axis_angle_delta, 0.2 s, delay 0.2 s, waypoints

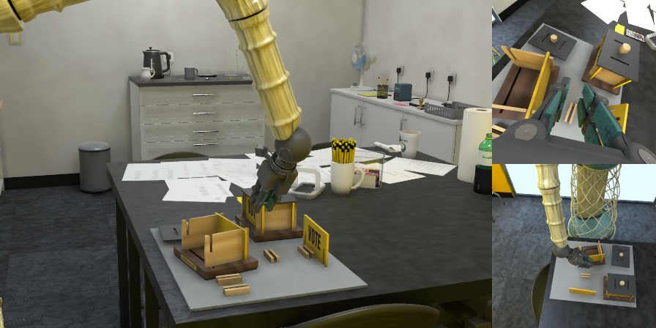R 794 -257 169, 10 63 -77, 99 -16 0, 24. Camera -103 -1468 635, 56 80 -24, 82 -57 1

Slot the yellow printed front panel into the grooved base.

position: 4.7 -2.9 0.0; rotation: 0.09 -0.09 -0.99 4.0; gripper: 2.3
